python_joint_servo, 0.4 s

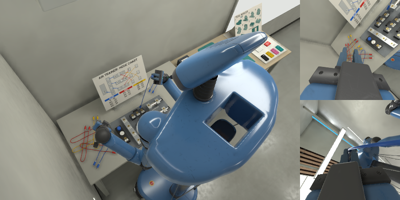R joints 10 1 95 142 -98 41, 415 -136 514, -12 63 76, -49 63 -60, 12. L joints 31 -3 142 37 -109 -83, 431 282 397, 60 -30 -74, -79 -37 -50, 22. Torso joints 845. Base. Camera -149 500 1586, 36 -39 -85, -70 -72 4
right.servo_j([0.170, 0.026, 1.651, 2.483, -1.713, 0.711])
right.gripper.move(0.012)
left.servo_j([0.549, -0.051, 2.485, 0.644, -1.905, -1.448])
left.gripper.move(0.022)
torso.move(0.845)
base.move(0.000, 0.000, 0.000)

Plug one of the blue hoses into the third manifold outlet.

right.servo_j([-0.060, 0.268, 1.560, 2.075, -1.717, 0.495])
right.gripper.move(0.000)
left.servo_j([0.551, -0.051, 2.485, 0.647, -1.905, -1.449])
